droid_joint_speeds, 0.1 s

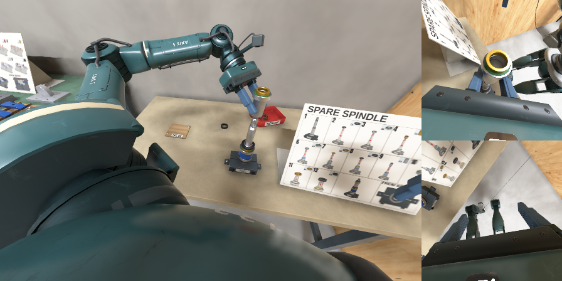R joints 110 44 -88 113 -70 98 -109, 387 -155 275, 0 0 -100, 0 -100 0, 110. L joints 104 71 -96 102 -37 73 -68, 420 215 284, -5 -78 -62, -100 7 -1, 34. Torso joints 336. Base. Head 46 46. Camera 85 58 505, 48 50 -72, 72 -69 0

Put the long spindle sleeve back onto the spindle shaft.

[0.00, 0.00, 0.00, 0.00, 0.00, 0.00, 0.00, 0.00, -0.18, 0.03, -0.04, 0.05, -0.06, -0.14, -0.15, 0.99, 0.000, 0.000, 0.000, 0.00, 0.00, 0.00]
